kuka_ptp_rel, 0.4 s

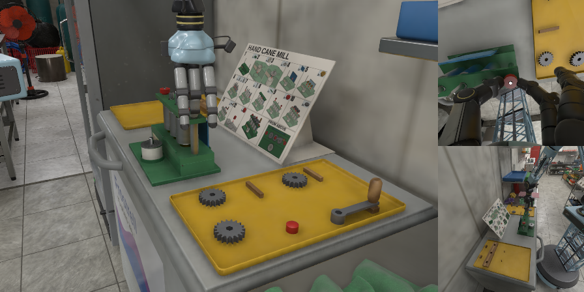R joints 12 29 -31 126 28 33 60, 465 -310 1039, 0 1 -100, -55 -84 -1, 23, tips 0 -25 176, 30 95 176, 0 21 177, -30 100 175. Torso joints 630. Base. Camera -67 -924 1286, 65 65 -39, 70 -71 0

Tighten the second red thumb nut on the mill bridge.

PTP_REL {A1 -8.18, A2 3.12, A3 -10.51, A4 0.36, A5 10.34, A6 3.11, A7 34.94}
GRIP(8.0)
